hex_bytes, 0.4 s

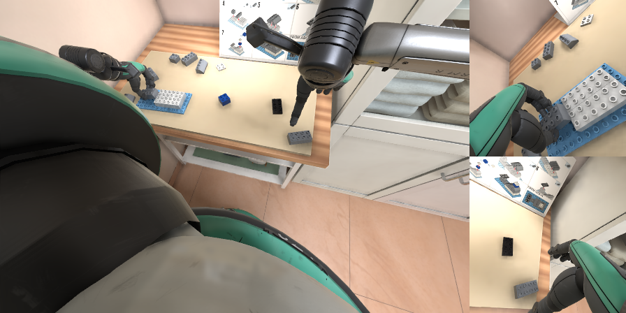R 140 307 282, 0 100 0, 56 0 83, 96, tips 15 -12 123, 21 106 124, 4 106 125, -13 107 122, -28 104 102. L -346 416 476, -9 99 3, -23 1 -97, 25, tips 15 -25 124, 24 -65 125, 6 -66 126, -10 -43 56, -22 -42 51. Base. Camera 466, -7 90 44, 100 8 0

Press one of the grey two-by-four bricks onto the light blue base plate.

80080080080080080000080080080080080080080080080080080080080080080081280A84A800731815E4C800800800800800800800800800800800800800800800800800800
